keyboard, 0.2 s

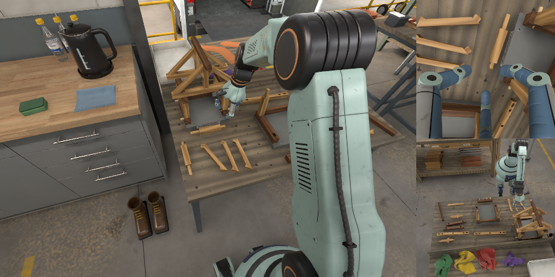R 78 567 579, -20 98 4, -3 -5 100, 51, tips 0 -34 146, 29 17 146, -29 17 146. Base. Head -17 53. Camera 1526, 0 80 61, 100 0 0

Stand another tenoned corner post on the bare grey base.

> a25 f43 w15 i4 q6 l5
